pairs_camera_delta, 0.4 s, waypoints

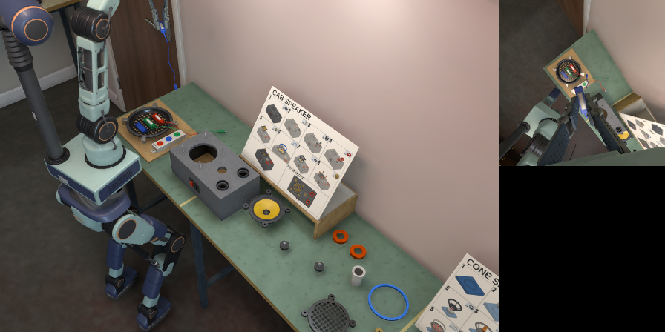R -324 -527 1878, -2 69 72, 94 -22 24, 16. Base. Camera 1532, 1 -69 -72

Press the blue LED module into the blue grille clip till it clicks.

position x=+0 y=+1 z=-2 rotation rx=+0.6 ry=-0.2 rz=-0.5 grip=-16 | base forward=-2 left=-1 turn_left=+0.0
